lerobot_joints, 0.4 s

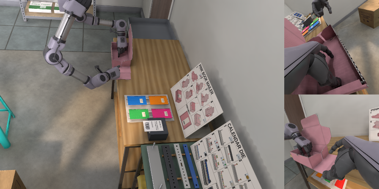R joints -37 24 86 -52 49 103, 241 -220 884, 7 80 -60, 95 13 29, 38, tips 15 10 125, 24 82 126, 5 44 74, -11 40 66, -27 37 59. L joints -8 -4 89 -147 82 87, 317 48 817, -1 2 -100, -4 100 2, 43, tips 15 -6 124, 24 -86 125, 5 -43 74, -11 -40 66, -27 -38 59. Torso joints 579. Base. Camera 60 -1477 2039, 22 64 -73, 97 -17 14
{"right_j1.pos": -36.9, "right_j2.pos": 24.2, "right_j3.pos": 86.4, "right_j4.pos": -52.4, "right_j5.pos": 49.0, "right_j6.pos": 103.1, "right_grip.pos": 39, "right_thumb_x.pos": 15.3, "right_thumb_y.pos": 10.0, "right_thumb_z.pos": 124.6, "right_index_x.pos": 23.6, "right_index_y.pos": 81.7, "right_index_z.pos": 125.7, "right_middle_x.pos": 5.0, "right_middle_y.pos": 43.6, "right_middle_z.pos": 73.7, "right_ring_x.pos": -11.3, "right_ring_y.pos": 40.0, "right_ring_z.pos": 65.5, "right_little_x.pos": -27.0, "right_little_y.pos": 37.2, "right_little_z.pos": 59.3, "left_j1.pos": -7.7, "left_j2.pos": -3.6, "left_j3.pos": 88.5, "left_j4.pos": -147.5, "left_j5.pos": 81.5, "left_j6.pos": 87.1, "left_grip.pos": 45, "left_thumb_x.pos": 15.4, "left_thumb_y.pos": -6.0, "left_thumb_z.pos": 124.4, "left_index_x.pos": 24.0, "left_index_y.pos": -85.7, "left_index_z.pos": 124.9, "left_middle_x.pos": 5.0, "left_middle_y.pos": -43.3, "left_middle_z.pos": 73.9, "left_ring_x.pos": -11.3, "left_ring_y.pos": -39.9, "left_ring_z.pos": 65.8, "left_little_x.pos": -27.1, "left_little_y.pos": -37.8, "left_little_z.pos": 59.1, "t1.pos": 579.1, "forward.pos": 0.0, "left.pos": 0.0, "turn_left.pos": 0.0}

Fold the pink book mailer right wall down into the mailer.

{"right_j1.pos": -41.7, "right_j2.pos": 13.7, "right_j3.pos": 82.5, "right_j4.pos": -35.6, "right_j5.pos": 49.1, "right_j6.pos": 96.6, "right_grip.pos": 33, "right_thumb_x.pos": 15.3, "right_thumb_y.pos": 12.5, "right_thumb_z.pos": 124.7, "right_index_x.pos": 23.6, "right_index_y.pos": 77.5, "right_index_z.pos": 125.7, "right_middle_x.pos": 5.0, "right_middle_y.pos": 43.5, "right_middle_z.pos": 73.5, "right_ring_x.pos": -11.3, "right_ring_y.pos": 40.0, "right_ring_z.pos": 65.3, "right_little_x.pos": -27.1, "right_little_y.pos": 37.8, "right_little_z.pos": 59.2, "left_j1.pos": -7.9, "left_j2.pos": -3.9, "left_j3.pos": 87.7, "left_j4.pos": -148.9, "left_j5.pos": 80.1, "left_j6.pos": 86.7, "left_grip.pos": 47, "left_thumb_x.pos": 15.5, "left_thumb_y.pos": -5.7, "left_thumb_z.pos": 124.4, "left_index_x.pos": 24.1, "left_index_y.pos": -88.1, "left_index_z.pos": 125.8, "left_middle_x.pos": 5.0, "left_middle_y.pos": -43.5, "left_middle_z.pos": 73.5, "left_ring_x.pos": -11.5, "left_ring_y.pos": -39.7, "left_ring_z.pos": 65.1, "left_little_x.pos": -27.1, "left_little_y.pos": -37.8, "left_little_z.pos": 59.0, "t1.pos": 577.8, "forward.pos": 0.1, "left.pos": 0.0, "turn_left.pos": 0.0}
